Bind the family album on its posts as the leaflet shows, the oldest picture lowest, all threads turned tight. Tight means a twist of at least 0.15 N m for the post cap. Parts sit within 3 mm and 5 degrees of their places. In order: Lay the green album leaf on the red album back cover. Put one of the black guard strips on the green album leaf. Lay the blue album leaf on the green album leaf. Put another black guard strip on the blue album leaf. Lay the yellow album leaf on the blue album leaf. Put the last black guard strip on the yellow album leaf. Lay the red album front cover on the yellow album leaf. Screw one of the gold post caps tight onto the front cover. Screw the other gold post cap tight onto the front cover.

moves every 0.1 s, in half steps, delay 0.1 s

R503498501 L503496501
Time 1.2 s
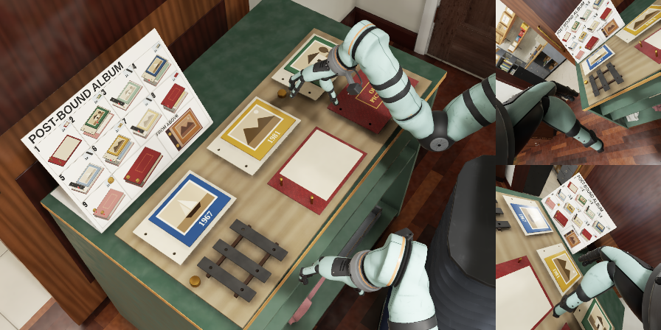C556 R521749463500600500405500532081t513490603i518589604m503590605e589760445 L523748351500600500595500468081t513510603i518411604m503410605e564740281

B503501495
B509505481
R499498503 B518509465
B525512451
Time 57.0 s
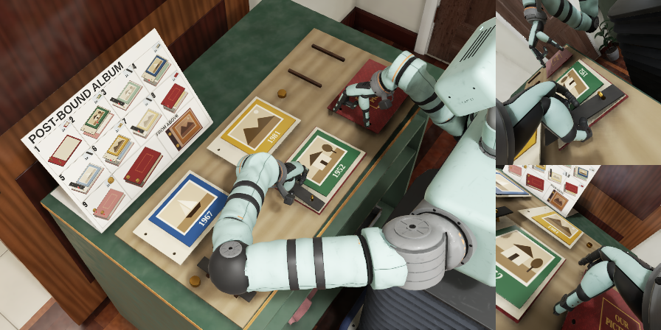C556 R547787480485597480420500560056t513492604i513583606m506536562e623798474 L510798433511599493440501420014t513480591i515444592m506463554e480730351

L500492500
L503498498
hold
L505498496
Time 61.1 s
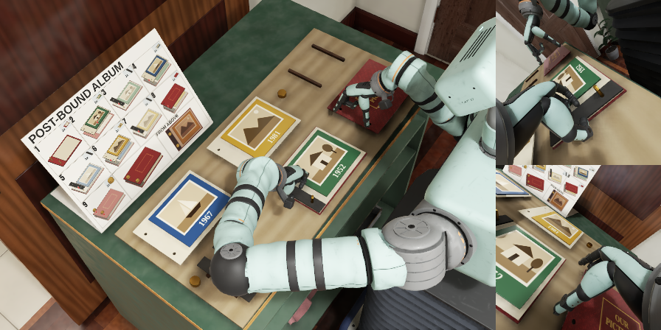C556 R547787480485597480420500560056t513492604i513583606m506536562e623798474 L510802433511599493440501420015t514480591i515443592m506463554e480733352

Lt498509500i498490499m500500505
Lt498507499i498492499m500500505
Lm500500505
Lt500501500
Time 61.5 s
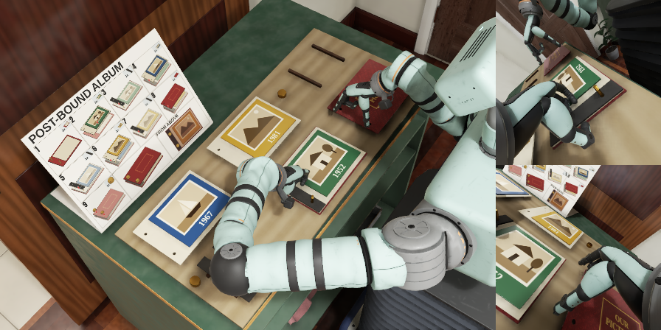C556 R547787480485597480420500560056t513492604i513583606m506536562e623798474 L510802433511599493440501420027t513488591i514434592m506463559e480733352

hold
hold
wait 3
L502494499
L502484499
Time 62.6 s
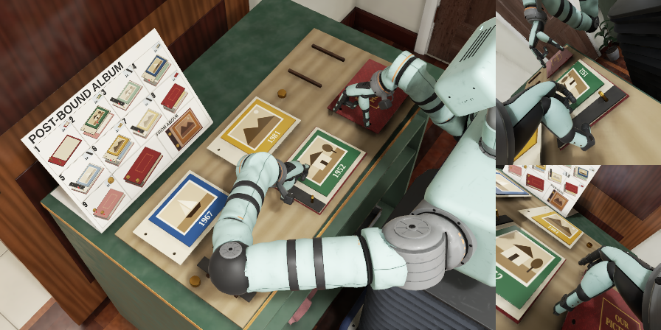C556 R547787480485597480420500560056t513492604i513583606m506536562e623798474 L510797433511599493440501420029t513489591i513432591m506463562e480729351

L502462499e500476500
L502478499e500488500
hold
L502496499
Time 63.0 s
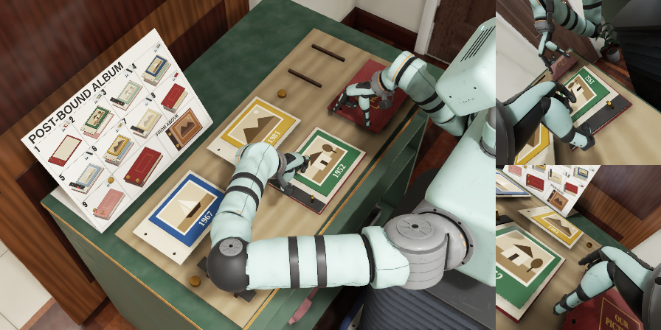C556 R547787480485597480420500560056t513492604i513583606m506536562e623798474 L510789433510599493440501420029t513489591i513432591m506463562e480724350

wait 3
Li500499502
Lt501503506i499495508
Lt502511512i499487512
Lt502517512i500484510
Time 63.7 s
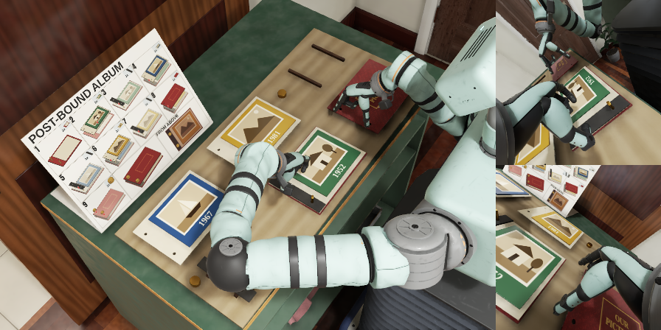C556 R547787480485597480420500560056t513492604i513583606m506536562e623798474 L510789433511599493440501420030t513490592i513430594m506463562e480724350

Lt500518507i501488505
Li501493501
Lt498505499i500497499
Li500498500
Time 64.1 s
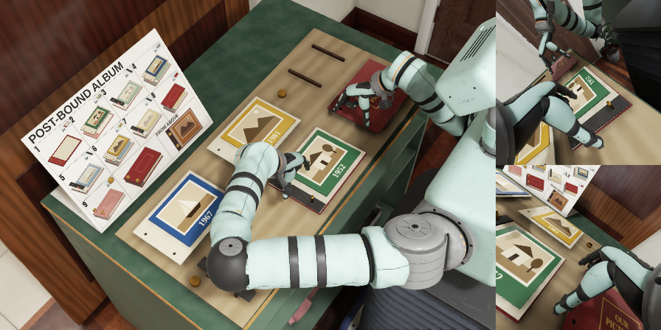C556 R547787480485597480420500560056t513492604i513583606m506536562e623798474 L510789433511599493440501420058t514509604i513413604m506463562e480724350

hold
R495496496 L495496496500496500500t499498500i500501500
R483498491 L483496491500490500500t500498501
R464498483 L462498481500478497500
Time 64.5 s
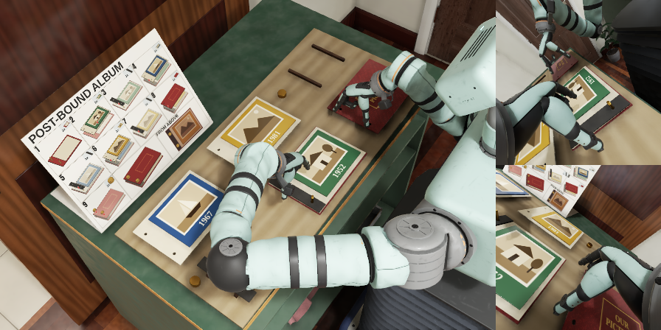C556 R546787479485597480420500560056t513492604i513583606m506536562e623798474 L510788433511599493441501419059t512510603i513412604m506463562e480724350

R440496475 L440496471500464497500
R424496468e441482513 L425494465500456497500
R419498464e441474525 L417496461500452497500
R417498465e438472521 L417496461500450497500
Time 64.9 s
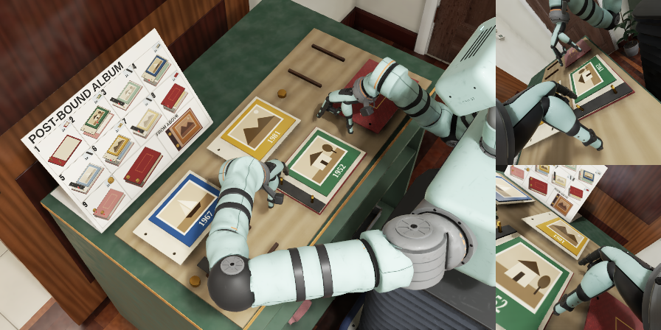C556 R534787474486597480420500560056t513491604i513583606m506536562e612796474 L497788427514599497463502407057t513508604i513414604m506463562e482722339

R417498465e437466526 L417496461499450496500
R417496465e436460525 L417496461499450496500
R417498465500498503500e436454525 L417496461500450497500
R416498464e435446528 L415496459500452497500
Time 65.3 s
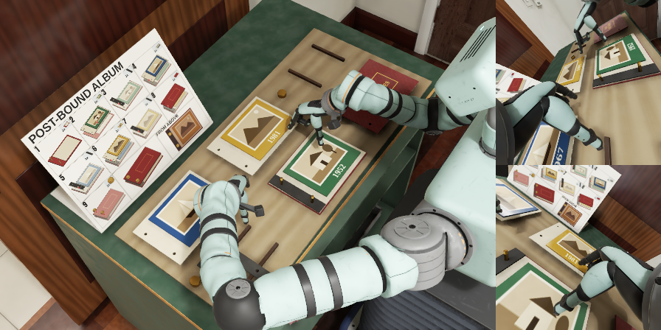C556 R515788466486597481420501560056t513491604i513583606m506536562e598788479 L478788419518598503501503400057t513508604i513414604m506463562e485719328

R415502465e432440520 L412500459500452497500
R411504463e428432515 L410506459500452497500
R408506463e426422512 L408508457499454498500
R408506463e424416500 L410508456499454498500
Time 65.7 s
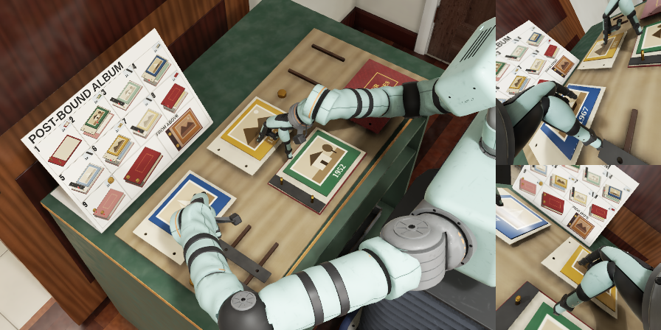C556 R495789458486597481420500559056t513491604i513583606m506536562e582775482 L458789409519598510537503407057t513508604i513413604m506463562e487717323

R409506464e427430471 L408508457499454498500
R410506466e433444443 L411508457499456498500
R415506465e438448429 L415508462499458498500
R431504470e447448435 L430506468500464500500
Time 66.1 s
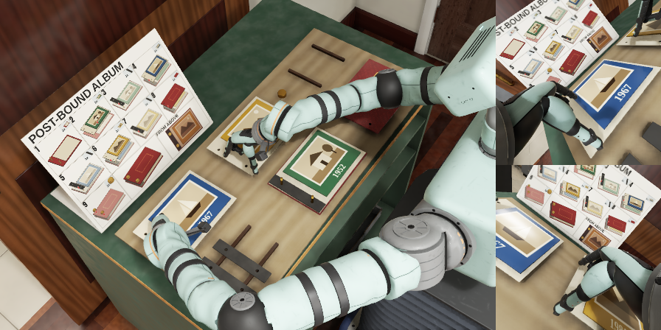C556 R474792449486597481420501559056t513491604i513583606m506536562e566760476 L437791400517597516567501425057t513508604i513413604m506463562e487717323

R451502480e462454451 L452504477500474500500
R474496490500500503500e477466470 L474500490498486501500
R493494498 L493496498498494501500
hold
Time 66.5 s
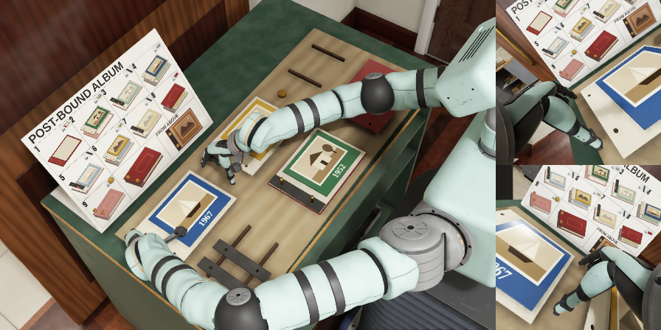C556 R462793444486597481420500559056t513491604i513583606m506536562e558750465 L425793394515597519580499440057t513508604i513413604m506463562e486719326

hold
hold
hold
hold
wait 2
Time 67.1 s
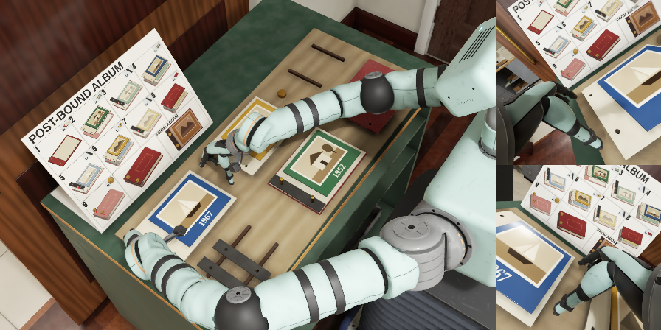C556 R462793444486597481420500559056t513491604i513583606m506536562e558750465 L425793394515597519581500441057t513508604i513413604m506463562e486719326

hold
R503506500 L505506504
R502518499500498500500e495496491 L506518505
R500526497e494492489 L505524506501500502500
R502528499e493492488 L504528505
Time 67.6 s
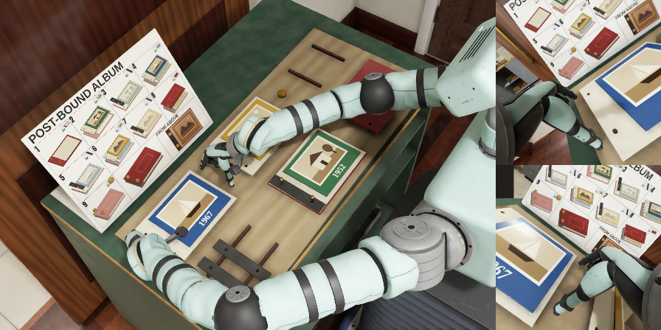C556 R461796444486597480419500559056t513491604i513583606m506536562e558750465 L425796395515597520581500441057t513508604i513413604m506463562e485720327

R502522499e495494486 L505522504
R503514498e495494486 L507514502
Re495496491 L506506501
R504498499
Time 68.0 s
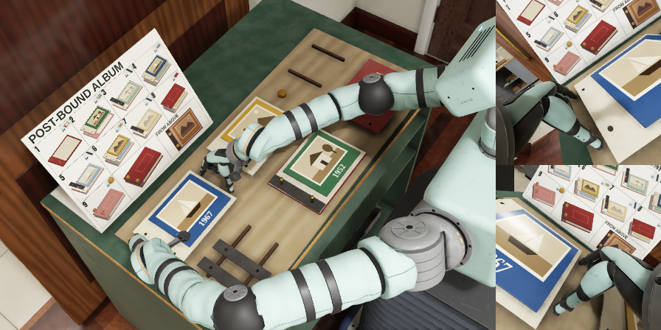C556 R461801444486597481419500559056t513491604i513583606m506536562e557749463 L425801395514597520581500441057t513508604i513413604m506463562e485723328

hold
hold
R503496498 L505494504
R501496494 L508494507
R499496493e491486482 L509496508
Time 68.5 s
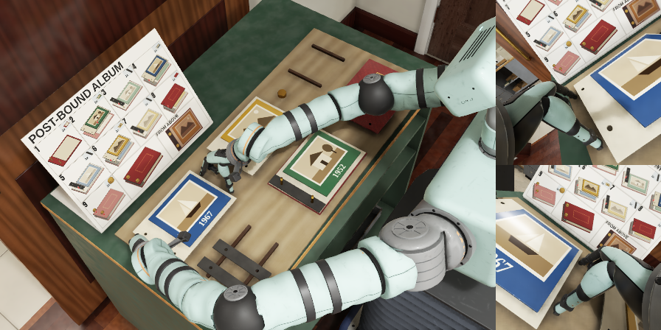C556 R461801443486597480419500559056t513491604i513583606m506536562e557748463 L426801396514597520581500441057t513508604i513413604m506463562e485723328

R499496493e491484482 L509496508
R499492496e492488486 L508494507
R502488496i500504499e494488492 L508488507
R503472498i501505498e494480502 L506472505
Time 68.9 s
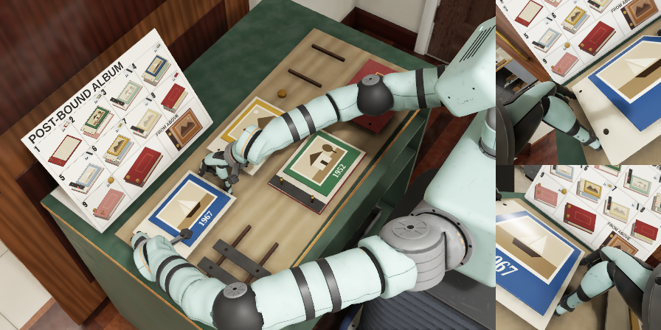C556 R459801442486597481419500559056t511492604i512583606m506536562e555746460 L427801397514597520581500441057t511508604i512413604m506463562e484722329

R505456496e495470509 L507458502t503501500i502500500
R505454496t504500501i502504499e493468508 L507456502t504501500
R505462496i502505498e494470505 L505462504i503500500
R504476499 L505476504t504501500
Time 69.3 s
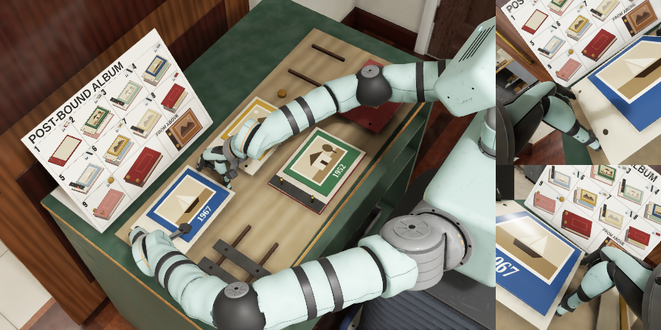C556 R459795442486597481419500559056t510492604i512585605m506536562e555740463 L427795397514597520581500441057t511508604i511413604m506463562e485718327

Rt505500500i502504499 Lt504501500i503500500
R503494498t505499500 Lt504501500i503501500
Lt504500500i503503501
Rt506498500i503503499 Lt505500500i504504502
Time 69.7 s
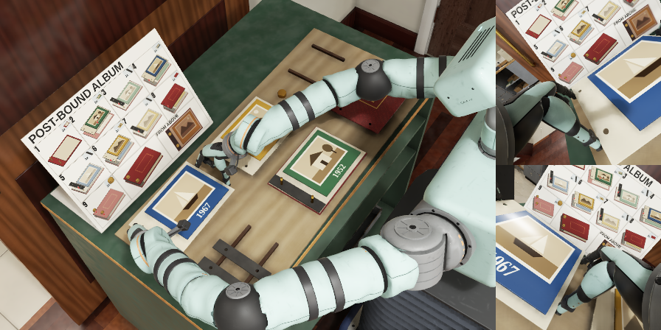C556 R459792442486597481419500559056t511493604i512587604m506536562e554738465 L426792397514597520581500441057t512508604i512413604m506463562e485717327

Li504506502
Rt507499500 Li503508502
Rt507499500 Li503508502
Li503508502
